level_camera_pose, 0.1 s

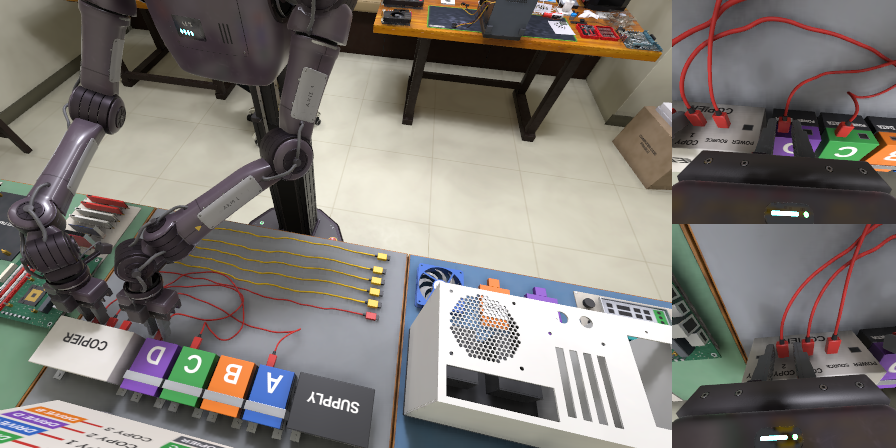R -558 727 244, -6 96 -29, 98 0 -21, 26. L -400 727 212, -8 92 -37, 98 0 -21, 22. Base. Camera 1540, 1 82 58, 100 -1 0
R361682311494596471598500479026 L400682303492592463598500479022 B500500500

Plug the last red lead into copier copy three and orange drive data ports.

R360682311494596471598500479031 L400682303492592462598500479031
